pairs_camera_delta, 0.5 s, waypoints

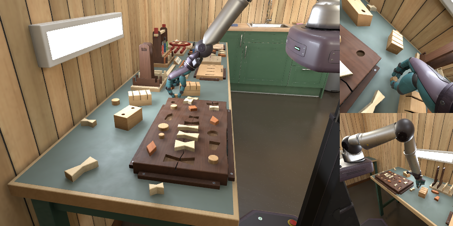R 28 -85 1109, 0 90 43, -99 -5 10, 11, tips 16 33 123, 23 59 125, 6 60 125, -10 40 61, -21 39 55. Base. Camera 429, -1 -90 -43

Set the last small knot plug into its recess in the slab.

position x=+0 y=-17 z=-12 grip=-11 thumb thumb_x=+0 thumb_y=+7 thumb_z=-2 index index_x=-1 index_y=-2 index_z=-1 middle middle_x=-1 middle_y=-5 middle_z=-2 ring ring_x=+0 ring_y=+1 ring_z=-4 little little_x=+0 little_y=+2 little_z=-3 | base forward=+0 left=+0 turn_left=+0.0
